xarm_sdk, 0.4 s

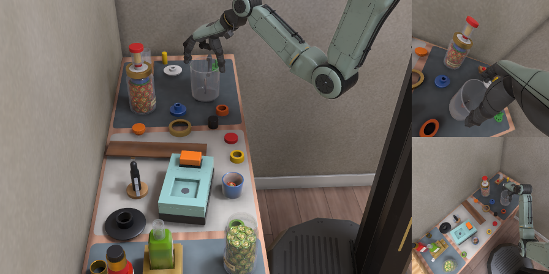R 527 -273 141, 5 -2 -100, 94 -34 5, 109, tips 20 -8 149, 31 120 150, 9 121 150, -14 49 79. Base. Camera 337 1094 967, 11 -76 -64, -99 -13 -1
arm.set_servo_cartesian([527.2, -273.4, 141.3, 177.1, -0.1, 70.0])
arm.set_gripper_position(806)
arm.move_thumb(19.7, -7.9, 148.6)
arm.move_index(30.9, 120.2, 150.3)
arm.move_middle(8.6, 120.6, 149.9)
arm.move_ring(-13.5, 48.6, 79.4)
base.move(0.0, 0.0, 0.0)

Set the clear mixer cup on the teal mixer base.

arm.set_servo_cartesian([526.9, -272.8, 126.9, 177.0, -0.1, 70.0])
arm.set_gripper_position(685)
arm.move_thumb(19.7, 1.9, 148.7)
arm.move_index(30.8, 113.4, 150.3)
arm.move_middle(8.5, 111.3, 149.9)
arm.move_ring(-13.5, 48.3, 79.2)
base.move(0.1, 0.0, 0.0)
